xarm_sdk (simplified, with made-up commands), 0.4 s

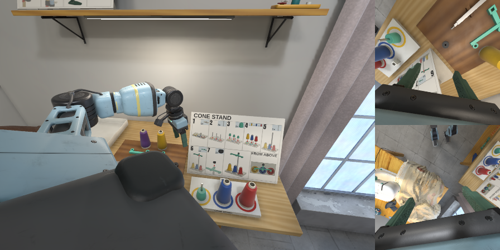R 401 -159 498, 0 0 -100, 0 100 0, 110. L 408 530 178, 8 -12 -99, 16 98 -11, 74. Base. Head 53 34. Camera 97 70 638, 50 66 -56, 80 -61 0
right.set_servo_cartesian([401.4, -159.2, 497.9, 179.8, 0.2, 180.0])
right.set_gripper_position(850)
left.set_servo_cartesian([408.4, 530.2, 178.3, -173.8, 5.9, 171.3])
left.set_gripper_position(576)
base.move(0.0, 0.0, 0.0)
head.move(52.7, 34.4)

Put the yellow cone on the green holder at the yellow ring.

right.set_servo_cartesian([401.6, -159.2, 497.8, 179.8, 0.2, 180.0])
left.set_servo_cartesian([403.2, 633.5, 181.4, -176.5, 1.7, 188.4])
base.move(0.0, 0.1, 0.0)
